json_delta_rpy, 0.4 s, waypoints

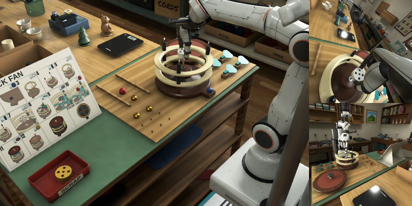R 560 -98 184, 3 -3 -100, 83 -55 4, 32, tips 21 29 177, 21 101 178, 9 64 89, -14 61 79, -31 59 73. Base. Camera -240 860 883, 56 -54 -62, -71 -70 -3

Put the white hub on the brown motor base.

{"arm": {"position": {"x": 0.6, "y": 1.7, "z": -10.2}, "grip": 0.12, "thumb": {"thumb_x": 1.4, "thumb_y": 9.7, "thumb_z": -0.9}, "index": {"index_x": 1.1, "index_y": -9.6, "index_z": -1.8}, "middle": {"middle_x": 0.0, "middle_y": -0.4, "middle_z": 0.2}, "ring": {"ring_x": -0.3, "ring_y": -0.3, "ring_z": -0.1}, "little": {"little_x": 0.7, "little_y": -0.2, "little_z": 0.3}}}
